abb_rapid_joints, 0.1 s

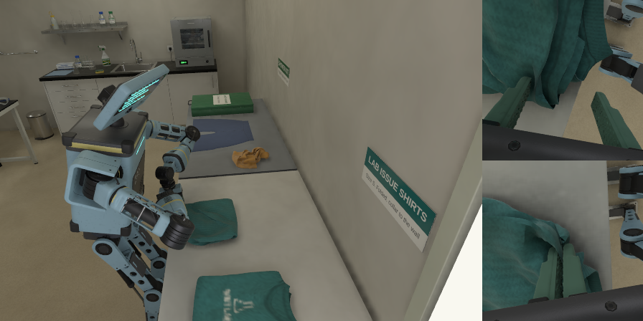R joints 79 29 -113 132 42 -82 19, 244 -91 28, 15 3 -99, -99 -5 -15, 4. L joints 78 31 -118 138 -143 84 30, 205 111 29, 14 -3 -99, -99 -6 -14, 70. Torso joints 495. Base. Camera 476 -1204 1042, 6 86 -50, 100 -8 -3
T_ROB_R: MoveAbsJ [78.8,28.6,-112.8,131.7,42.0,-82.2,18.8], vmax, fine, tool0;
T_ROB_R: g_MoveTo 4.0;
T_ROB_L: MoveAbsJ [78.2,30.5,-117.6,137.9,-142.6,83.8,30.2], vmax, fine, tool0;
T_ROB_L: g_MoveTo 70.1;
Set_torso [495.1];
Set_base [0.0,0.0,0.0];

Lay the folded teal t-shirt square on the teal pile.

T_ROB_R: MoveAbsJ [78.8,28.6,-112.8,131.6,42.0,-82.2,18.8], vmax, fine, tool0;
T_ROB_R: g_MoveTo 0.0;
T_ROB_L: MoveAbsJ [77.3,28.1,-116.6,137.1,-141.6,84.8,31.2], vmax, fine, tool0;
